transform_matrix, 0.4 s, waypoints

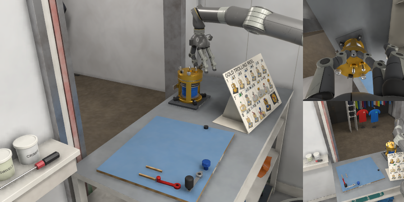R 788 -151 1007, 0 0 -100, -93 38 0, 16, tips 0 -21 176, 30 96 176, 0 19 178, -30 95 176. Base. Camera 98 1320 1522, 52 -75 -41, -83 -56 -4
matrix: -0.378 -0.926 0.001 0.788 -0.926 0.378 0.003 -0.151 -0.003 0.000 -1.000 1.007; gripper: 0.016; thumb: 0.000 -0.021 0.176; index: 0.030 0.096 0.176; middle: 0.000 0.019 0.178; ring: -0.030 0.095 0.176
base: 0.000 0.000 0.000

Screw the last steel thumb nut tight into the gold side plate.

matrix: -0.731 -0.682 0.002 0.788 -0.682 0.731 0.002 -0.151 -0.003 0.000 -1.000 1.006; gripper: 0.001; thumb: 0.000 -0.012 0.173; index: 0.030 0.095 0.176; middle: 0.000 0.005 0.173; ring: -0.030 0.096 0.176
